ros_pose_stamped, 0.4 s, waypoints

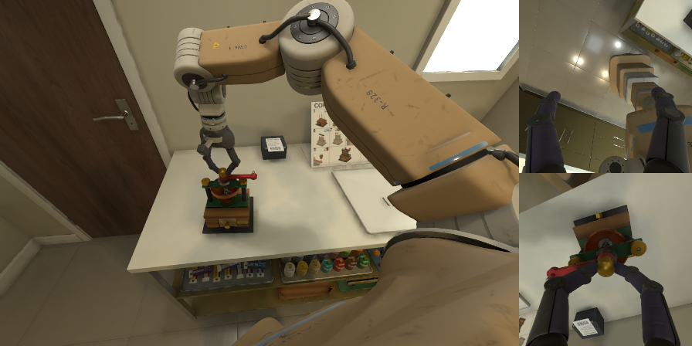R 491 -205 222, 0 0 -100, 79 62 0, 17, tips 0 -16 146, 0 17 146. L 317 297 439, 0 0 -100, 0 -100 0, 126, tips 0 75 146, 0 -74 147. Base. Head -36 42. Camera 89 -49 587, 60 -43 -67, -58 -81 0
right_pose: {position: {x: 0.4910, y: -0.2049, z: 0.2218}, orientation: {x: 0.437, y: 0.899, z: -0.001, w: 0.001}}
right_gripper: {position: 0.0169}
right_thumb: {thumb_x: 0.0000, thumb_y: -0.0163, thumb_z: 0.1455}
right_index: {index_x: 0.0000, index_y: 0.0172, index_z: 0.1460}
left_pose: {position: {x: 0.3168, y: 0.2973, z: 0.4385}, orientation: {x: -1.000, y: 0.000, z: 0.001, w: 0.001}}
left_gripper: {position: 0.1261}
left_thumb: {thumb_x: 0.0000, thumb_y: 0.0745, thumb_z: 0.1460}
left_index: {index_x: 0.0000, index_y: -0.0740, index_z: 0.1466}
base: {forward: 0.0000, left: 0.0000, turn_left: 0.000}
head: {pan: -0.623, tilt: 0.729}

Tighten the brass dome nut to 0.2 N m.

right_pose: {position: {x: 0.4919, y: -0.2030, z: 0.2236}, orientation: {x: 0.496, y: 0.869, z: 0.001, w: -0.001}}
right_gripper: {position: 0.0024}
right_thumb: {thumb_x: 0.0000, thumb_y: 0.0127, thumb_z: 0.1288}
right_index: {index_x: 0.0000, index_y: -0.0242, index_z: 0.1193}
left_pose: {position: {x: 0.3170, y: 0.2973, z: 0.4384}, orientation: {x: -1.000, y: 0.000, z: 0.001, w: 0.000}}
base: {forward: 0.0001, left: 0.0000, turn_left: 0.000}
